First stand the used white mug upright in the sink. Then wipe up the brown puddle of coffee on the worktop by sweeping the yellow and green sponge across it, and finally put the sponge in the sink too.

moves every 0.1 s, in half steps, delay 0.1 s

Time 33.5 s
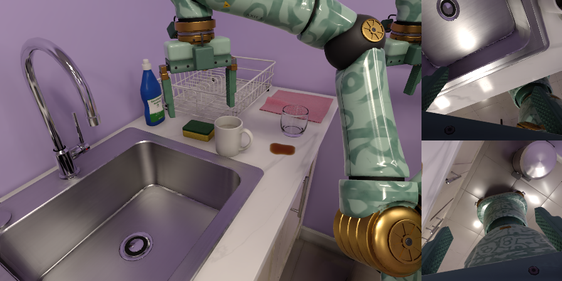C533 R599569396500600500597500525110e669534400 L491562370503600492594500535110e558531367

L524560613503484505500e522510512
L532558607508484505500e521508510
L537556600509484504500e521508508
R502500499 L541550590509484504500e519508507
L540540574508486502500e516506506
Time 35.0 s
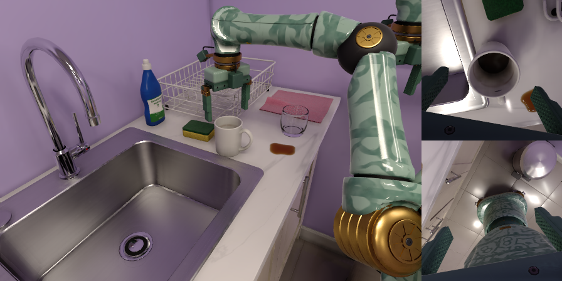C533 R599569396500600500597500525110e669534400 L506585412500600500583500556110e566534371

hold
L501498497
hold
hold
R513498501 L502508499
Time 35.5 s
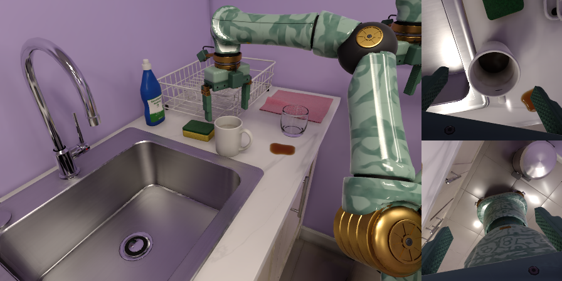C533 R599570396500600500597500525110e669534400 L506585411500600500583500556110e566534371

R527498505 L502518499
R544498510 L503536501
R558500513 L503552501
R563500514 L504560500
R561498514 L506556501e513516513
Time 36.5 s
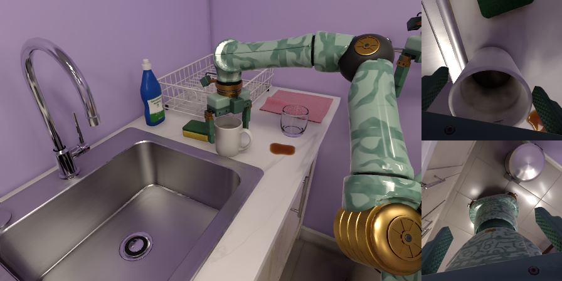C533 R619569401500600500597500525110e688536401 L507603412500600500583500556110e569540376

hold
hold
hold
hold
hold
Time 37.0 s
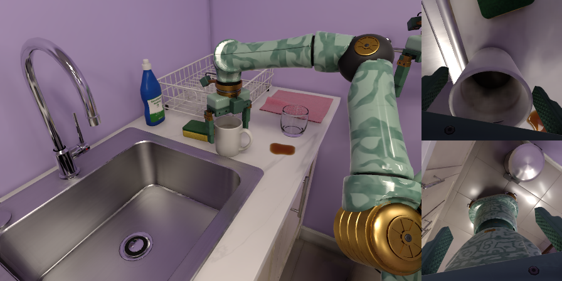C533 R619569401500600500597500525110e688536401 L507603412500600500583500556110e569540376

R501498497
hold
hold
hold
L502498499500500500460
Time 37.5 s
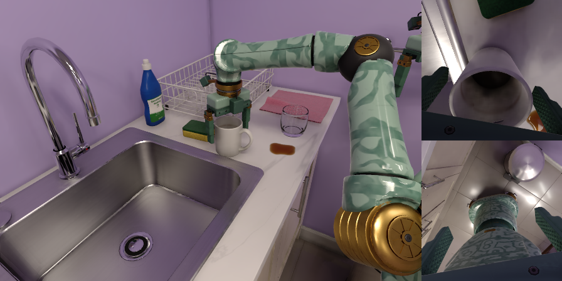C533 R619569400500600500597500525110e688536401 L507603412500600500583500556110e569540376

L502498499500500500460
L502498499500500500460
L499500498500500500490
L499494498500500500490
L495482496501500502490
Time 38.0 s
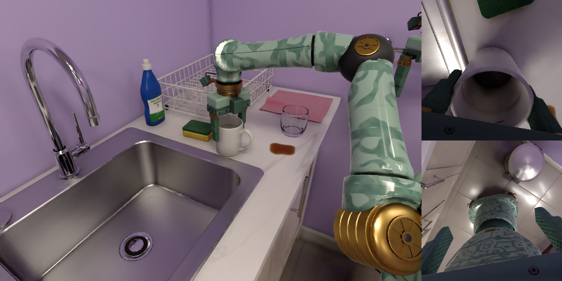C533 R619569400500600500597500525110e688536401 L507602412500600500583500556078e569540376

L483468487501498502500
L462456474500496500500
L439456463500494500500e446476482
L420466456500494500500
L410478451500492500500e429498496
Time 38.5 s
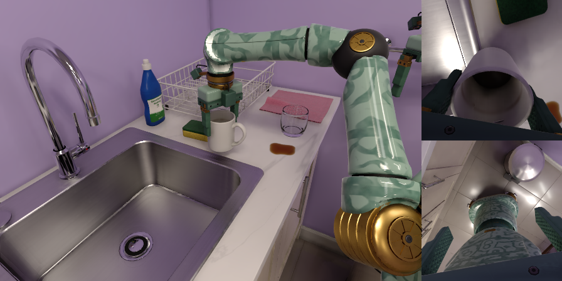C533 R619569400500600500597500525110e688536401 L499595407500600500581500558078e563537374

L407492450500490500500
L406510456500490500500
L408526459500490500500
L413544467501488502500
L420562478501488502500e429536504
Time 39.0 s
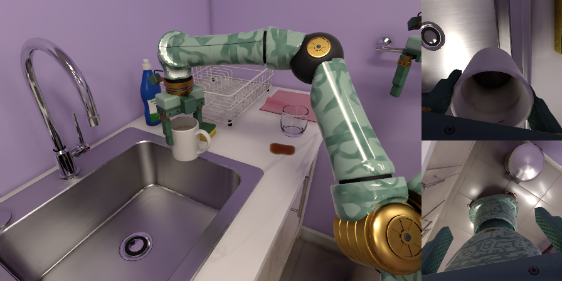C533 R619569400500600500597500525110e688536401 L474595396501600500576500565078e543539373

L429574488501488502500e432542505
L436582496501490502500e440552510
L441588500500490500500e442560509
L446590504500492500500e440564507
L455588507501492502500e454560506
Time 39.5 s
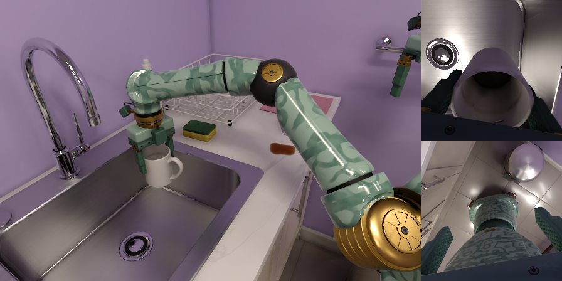C533 R619569400500600500597500525110e688536401 L455615393501600500569500572078e525551375

L465582505501494502500
L479566504501496502500
L490546504
L498524504
hold
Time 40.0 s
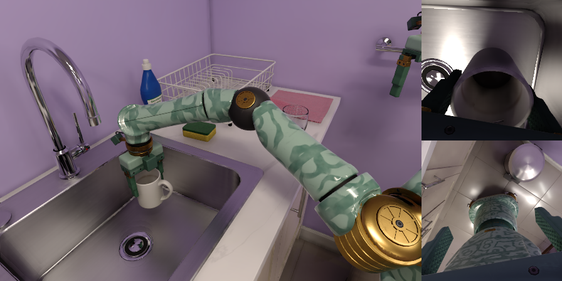C533 R619569400500600500597500525110e688536401 L447635394500600500566500575078e516565376

hold
hold
hold
hold
L503496501
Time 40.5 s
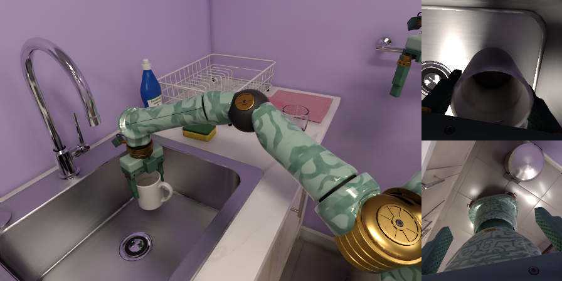C533 R619569400500600500597500525110e688536401 L447636394500600500566500575078e516565376

hold
hold
hold
L502506499
L502516499
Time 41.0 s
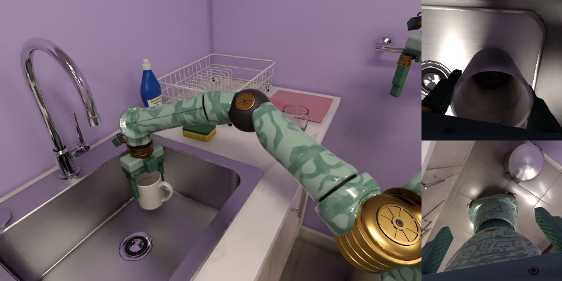C533 R619569400500600500597500525110e688536401 L447636395500600500566500575078e516565376

L502526499
L500530500
L501526497
L501518497
L502512499
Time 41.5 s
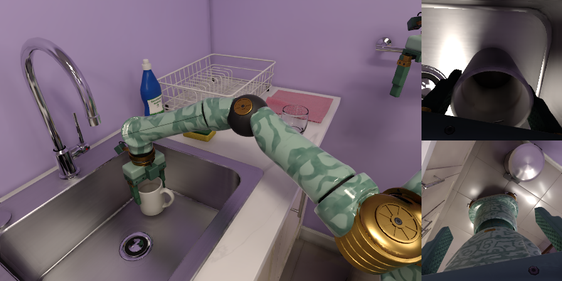C533 R619569400500600500597500525110e688536401 L447643395500600500566500575078e515569378

L502510499
hold
hold
hold
L501506497500500500532
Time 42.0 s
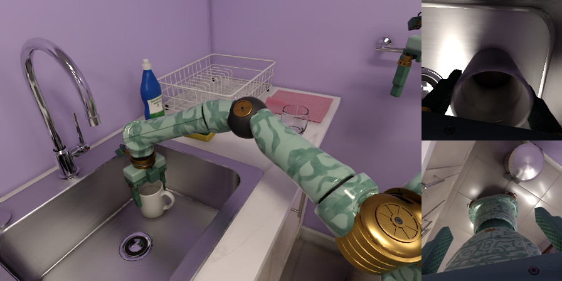C533 R619569400500600500597500525110e688536401 L447645395500600500566500575078e515570378

hold
hold
hold
hold
hold
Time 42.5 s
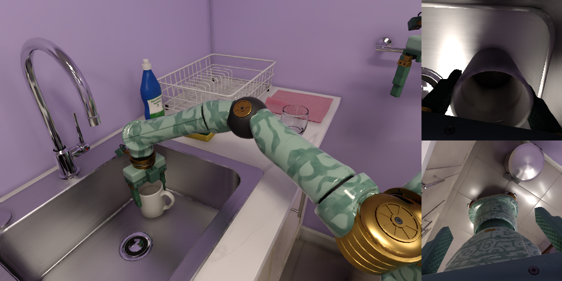C533 R619569400500600500597500525110e688536401 L447645395500600500566500575078e515570378

hold
hold
hold
L500498500
hold
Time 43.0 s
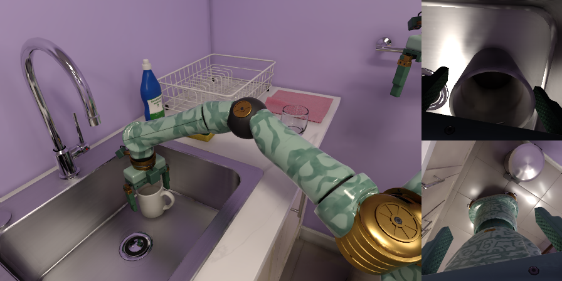C533 R619569400500600500597500525110e688536401 L447646394500600500566500575110e515571378

hold
hold
L502486499
L502470499501498502500e504478495
L503444501503496505500e513460494
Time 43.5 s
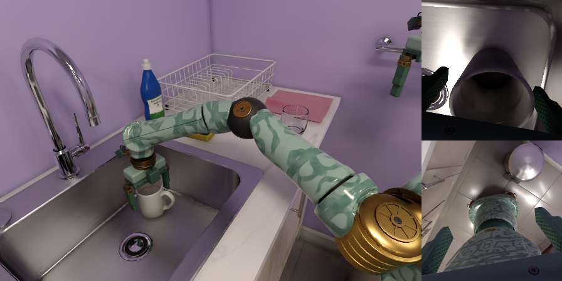C533 R619569400500600500597500525110e688536401 L447645394500600500566500575110e515570378

L504420502504496507477
L511402507506496510500
L519396512510494512500
L532398520511492514500e566438503
L546406528511490517500e580442506
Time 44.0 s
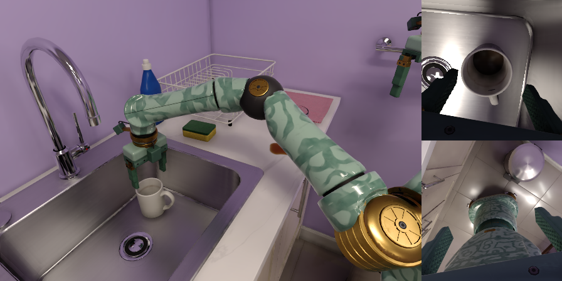C533 R619569400501600500597500525110e688536401 L449624396492600506563501578087e523557377

L562422541512490519500e600452512
L574440550513492518500
L579454557512492516500
L578466564511492517500
L580474570510492515500e603514517
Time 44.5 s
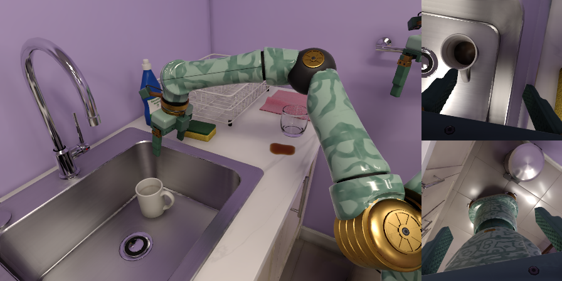C533 R619569400500600500597500525110e688536401 L466605407476596516556501583087e549547381

L581478572510492512500e593518512
L575482566509494511500e573500496
L565488558507496507500e547468473
L547490541505498504500e518460469
L530490526502500503500e509472477
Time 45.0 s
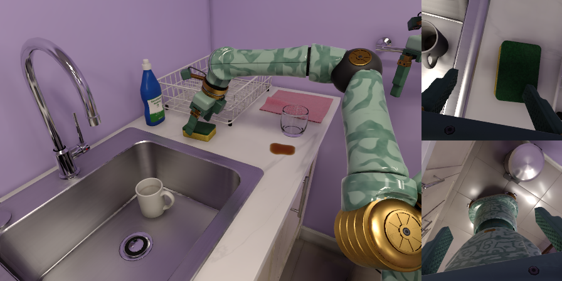C533 R619569400500600500597500525110e688536401 L485601425464591521550500587087e570547381

L515496512501500502500e502486489
hold
L499498498
L499498498
hold
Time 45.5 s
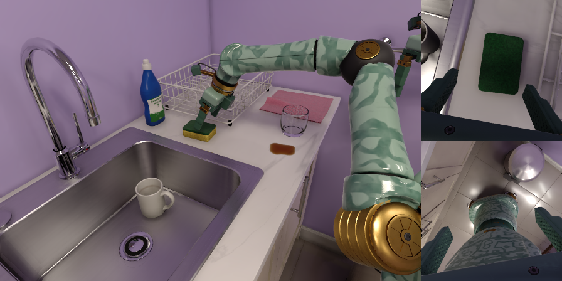C533 R619569400500600500597500525110e688536401 L490600428462590522550500587087e571543378

hold
L499500498
hold
hold
hold
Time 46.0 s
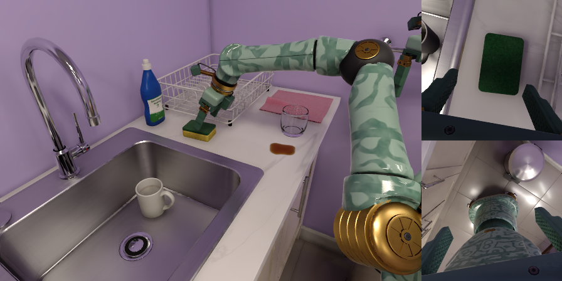C533 R619569400500600500597500525110e688536401 L489600428462590522550500587087e571543378

L499506503
L497514507
L494524513
L489532516
L486538516
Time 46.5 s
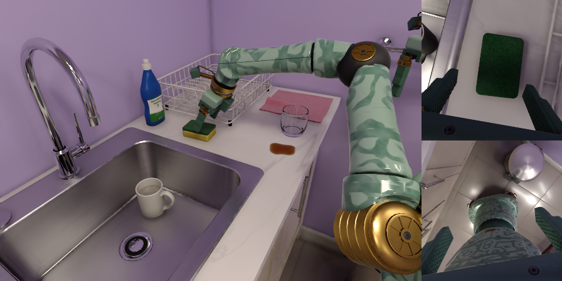C533 R619569400500600500597500525110e688536401 L489603430462590522550500587087e570545380

L486538511
L488530507
L490520504
hold
hold
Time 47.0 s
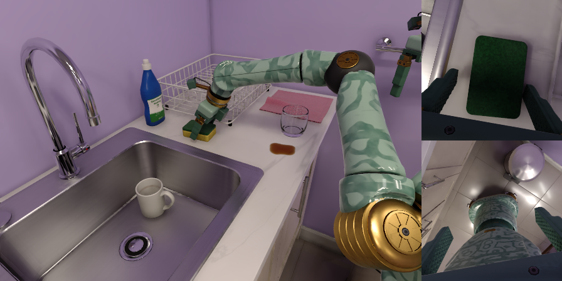C533 R619569400500600500597500525110e688536401 L485612433462590522550500587087e567549383

L501498497
hold
L502500499500500500460
L502498499500500500460
L500498500500500500462
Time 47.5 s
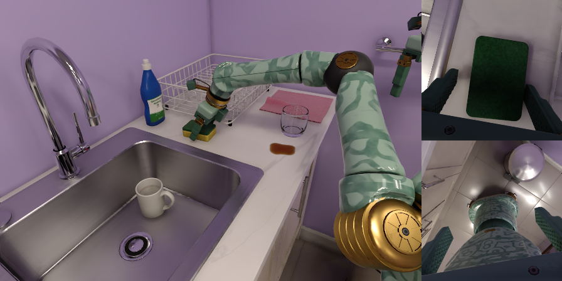C533 R619569400500600500597500525110e688536401 L485612433462590522550500587076e567549383

hold
hold
hold
L501500497500500500496
hold
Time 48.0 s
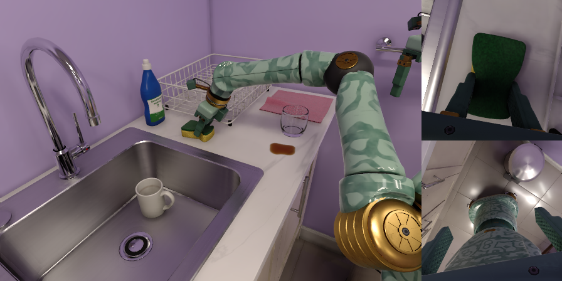C533 R619569400500600500597500525110e688536401 L485612433462590522550500587041e566549383

hold
hold
L501488497500506500506e497482488
L506474494500518500500
L517456482500538500506
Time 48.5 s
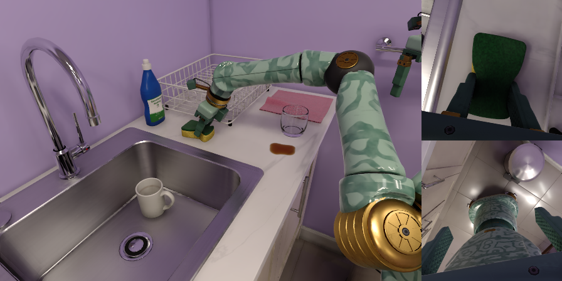C533 R619569400500600500597500525110e688536401 L485611433462590522551500586040e566548383

L530448469500556500500e504438450
L540450463499568498506e501436442
L544460461499574498500e498448449
L547470463499578498506e500464460
L550478466499578498500e502478473
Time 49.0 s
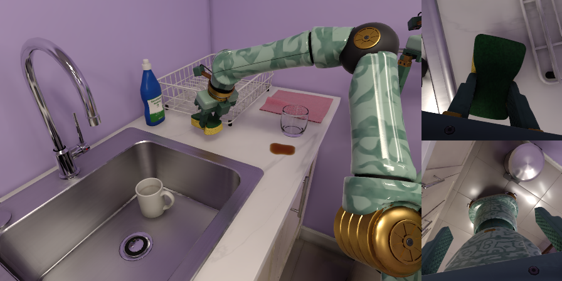C533 R619569400500600500597500525110e688536401 L493600426478590538587500550038e567533370

L553486471497580499500e500488486
L557490474497580499500e501494494
L557494478499578498506e501502502
L559500481499578498500e501508509
L558506487499578498500e501514516
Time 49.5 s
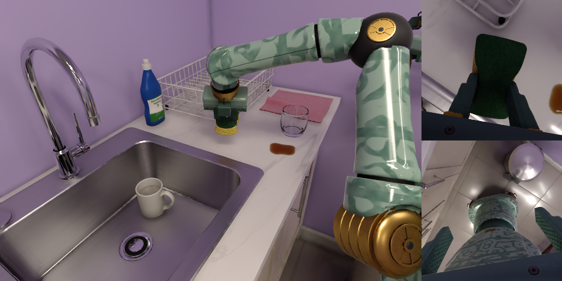C533 R619569400500600500597500525110e688536401 L507596418508590543598500481037e567530366

L559508489499580498500e498512515
L560510490499580498500e496510512
L560512493500580500500e499510513
L559516496500578500500e499510513
L559516496498578501500e502510511
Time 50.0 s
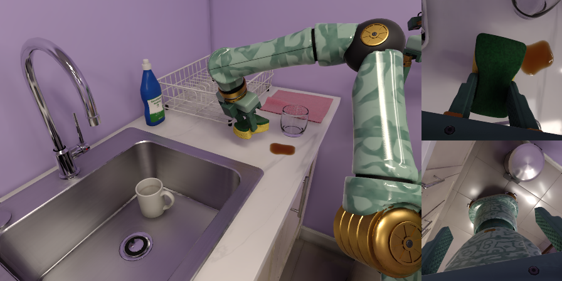C533 R619569400500600500597500525110e688536401 L522598416534590527561500421037e567533370

L560518498498578501500e504510510
L563522503499578498500e509516514
L566526510499572498500
L563528514500566500500
L549520514500548500500
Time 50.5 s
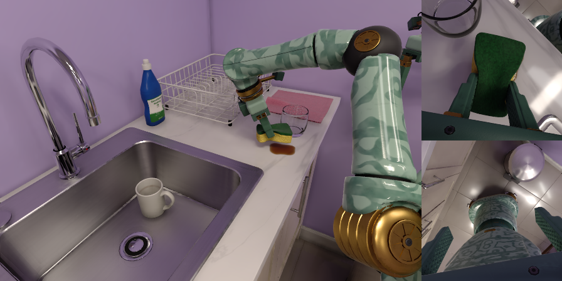C533 R619569400500600500597500525110e688536401 L539604416544590498496500400037e569537373

L531512511500526500500
L515506505502510499500
hold
hold
hold
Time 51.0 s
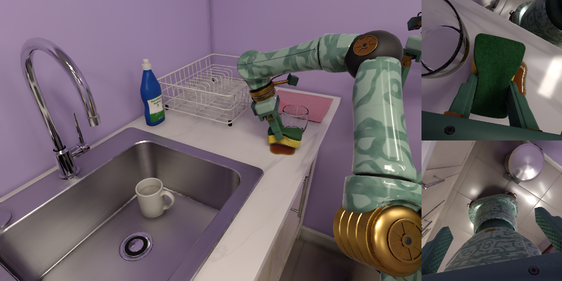C533 R619569400500600500597500525110e688536401 L546607419542590488472500404037e571538374

L500510500
L501522497
L499528491
L495526482
L489518464
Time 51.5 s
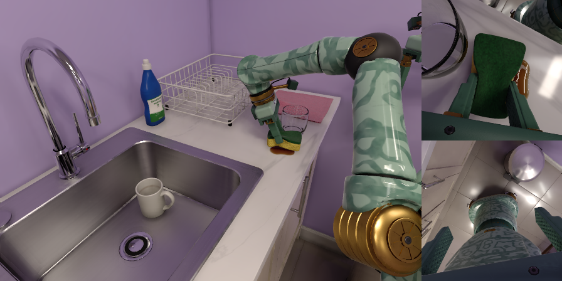C533 R619569400500600500597500525110e688536401 L546611418542590488473500404037e572540375

L485510446
L483506435
L481506432
L482506434
L483506435e497480481
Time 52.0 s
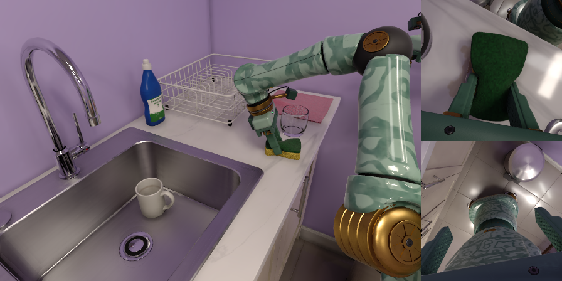C533 R619569400500600500597500525110e688536401 L543613406542590490473502404038e573536371

L486506445e497482483
L489504460
L494504475
hold
hold
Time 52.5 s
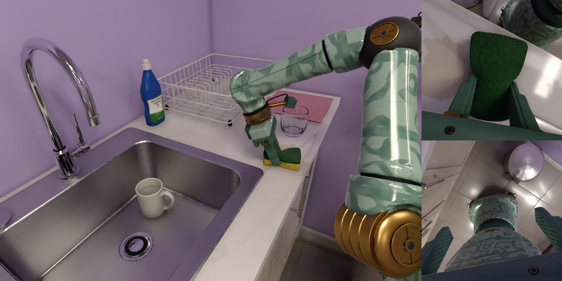C533 R619569400500600500597500525110e688536401 L540613395542590490473501404038e573532367

hold
L494492494
L487478491498496501500
L465462482498490501500e491496496
L441448474500484500500e482502505
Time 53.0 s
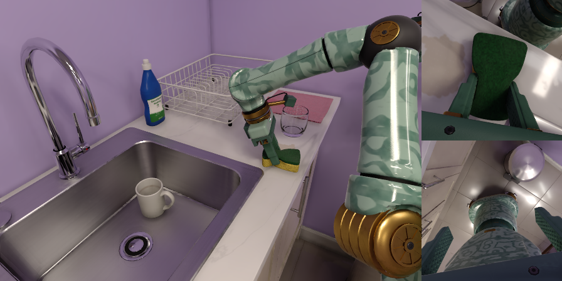C533 R619569400500600500597500525110e688536401 L538611394542590489474500404037e572531366

L420450468499478498500e465508515
L407460464499474498500e446510520
L398474463500470500500e430510516
R499500498 L393488461500464500500e418516516
L393504461498462501500e411520513
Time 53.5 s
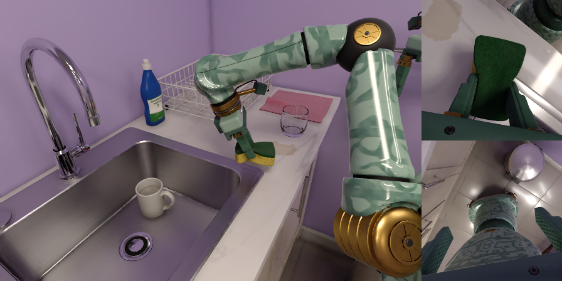C533 R619569400500600500597500525110e688536401 L517600387544590498494501400037e561532369

L395520462498462501500
L403538459501460502500
L415558459501458502500
L438582461498458501500
L461598468498460501500
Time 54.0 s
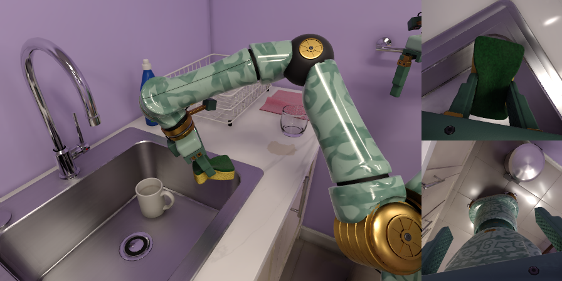C533 R619569400500600500597500525110e688536401 L491607377542590513530500405037e538540372

L481608477501462502500
L492612484501464502500
L497616488499468503500
L499612491498472501500
L500598496500478500500
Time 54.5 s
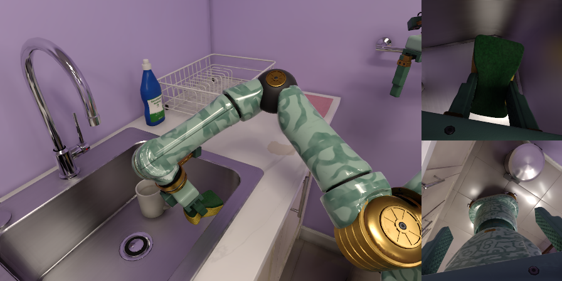C533 R619569400500600500597500525110e688536401 L485635371535590526559500420037e529559381

L501580497501484502500
L500554500501490502500
L500532500
L502514499
L502506499
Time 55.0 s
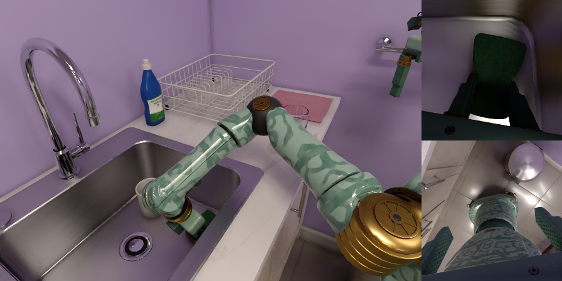C533 R619569400500600500597500525110e688536401 L485654371531590531569500428037e525574385

hold
hold
L502502499498500501540
L502502499498500501540
L500500500500500500536
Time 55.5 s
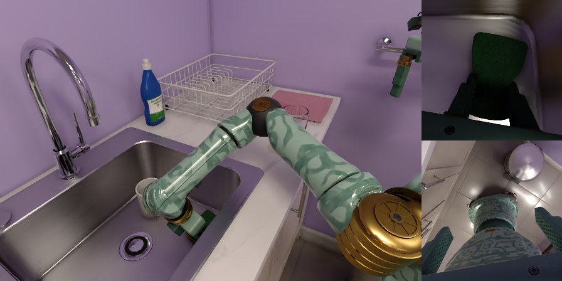C533 R619569400500600500597500525110e688536401 L485654371531590531570500428043e526574385

L500498500
hold
L502488499
L502474499
L500450500
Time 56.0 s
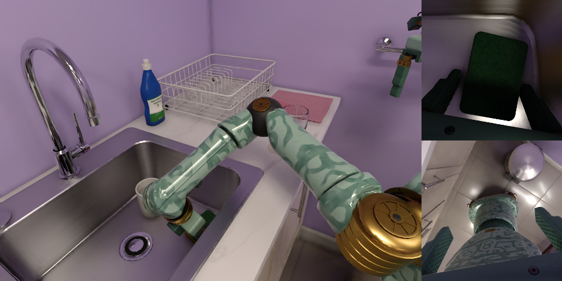C533 R619569400500600500597500525110e688536401 L485654371531590531570500428079e526574385

L500428500
L502412499e517430482
L501402497499500498531
L501396497
L500398500
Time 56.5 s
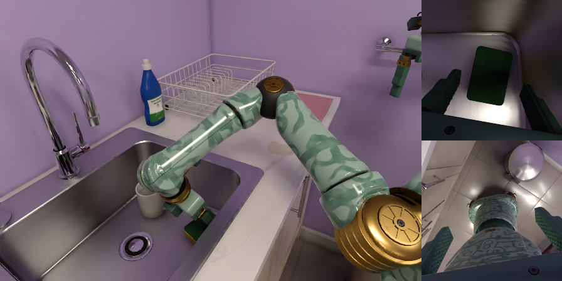C533 R619569400500600500597500525110e688536401 L485635371531590530570500428081e530559382

L502398499
L502400499
L501406497
L499420498
L500442500
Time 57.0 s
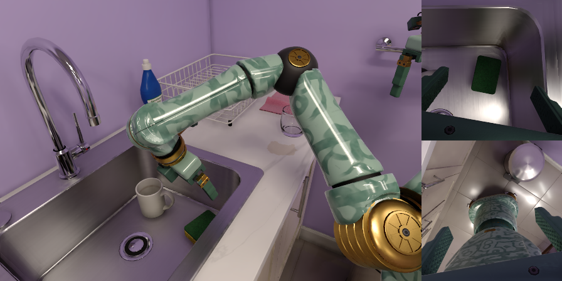C533 R619569400500600500597500525110e688536401 L485609371531590530570500428110e536543374

L500464500
L500484500
L500494500
hold
hold
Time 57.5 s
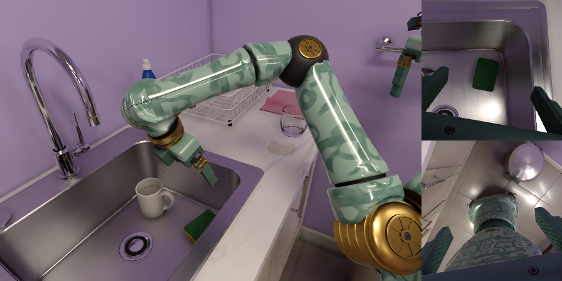C533 R619569400500600500597500525110e688536401 L485600371531590530570500428110e537538371

hold
hold
hold
hold
hold
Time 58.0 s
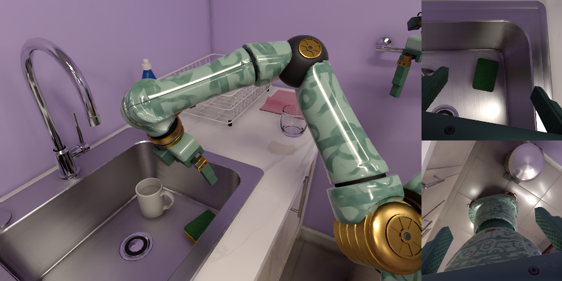C533 R619569400500600500597500525110e688536401 L485600371532590530569500428110e537538371

hold
hold
hold
hold
hold
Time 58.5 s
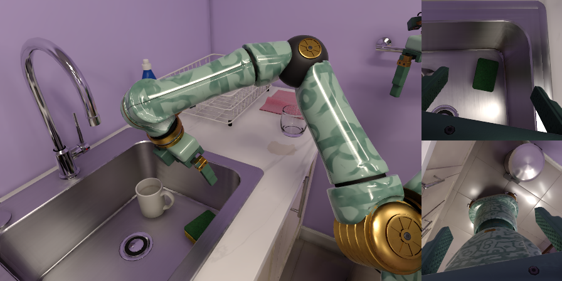C533 R619569400500600500597500525110e688536401 L485600371532590530570500428110e537538371

hold
hold
